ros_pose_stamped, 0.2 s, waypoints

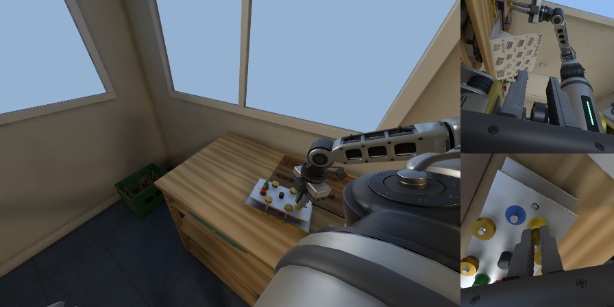R 189 -459 878, 0 0 -100, -88 48 0, 10. L 302 101 1001, -32 -95 0, -1 0 100, 25. Base. Camera 106 -59 1325, 60 -54 -59, -67 -75 0
right_pose: {position: {x: 0.1890, y: -0.4595, z: 0.8782}, orientation: {x: 0.512, y: -0.859, z: -0.001, w: 0.001}}
right_gripper: {position: 0.0097}
left_pose: {position: {x: 0.3024, y: 0.1014, z: 1.0012}, orientation: {x: 0.698, y: -0.116, z: -0.111, w: 0.698}}
left_gripper: {position: 0.0247}
base: {forward: 0.0000, left: 0.0000, turn_left: 0.000}

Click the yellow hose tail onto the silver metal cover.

right_pose: {position: {x: 0.1891, y: -0.4595, z: 0.8821}, orientation: {x: 0.512, y: -0.859, z: -0.001, w: 0.001}}
right_gripper: {position: 0.0000}
left_pose: {position: {x: 0.3019, y: 0.1018, z: 1.0012}, orientation: {x: 0.697, y: -0.116, z: -0.111, w: 0.699}}
base: {forward: -0.0002, left: 0.0000, turn_left: 0.000}
